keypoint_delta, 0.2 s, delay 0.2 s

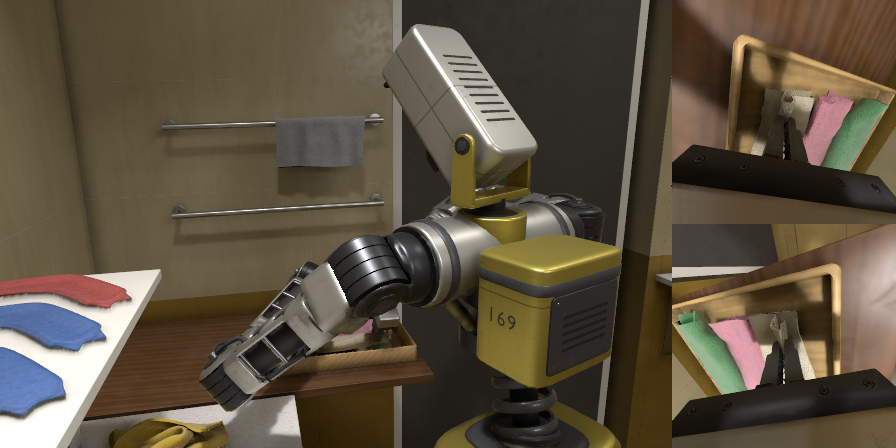R 82 524 1064, -11 90 42, 16 44 -89, 4. L -84 523 1035, -13 90 42, -15 -44 89, 4. Base. Camera 571, -1 23 97, 100 3 0

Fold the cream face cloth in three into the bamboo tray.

R501505497501508487502505486 L501506497502505492503506482 B500500500
